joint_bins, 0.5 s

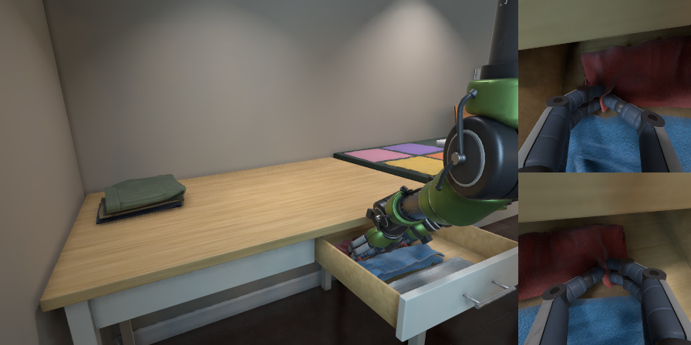R joints -26 -9 68 40 -14 70, 467 -88 718, 66 -22 -72, -14 -98 17, 3, tips 0 -8 141, 12 10 143, -12 13 144. L joints -26 -8 71 24 -28 80, 459 88 716, 59 24 -77, 0 -95 -30, 0, tips 0 7 142, 12 -9 145, -12 -11 145. Torso joints 733. Base. Camera -130 625 1184, 89 -37 -26, -39 -92 -5

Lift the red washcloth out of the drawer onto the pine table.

122 130 126 82 128 172 0 128 131 126 128 124 127 128 126 127 128 128 128 128 128 128 0 128 128 128 128 128 128 128 128 128 128 128 128 128
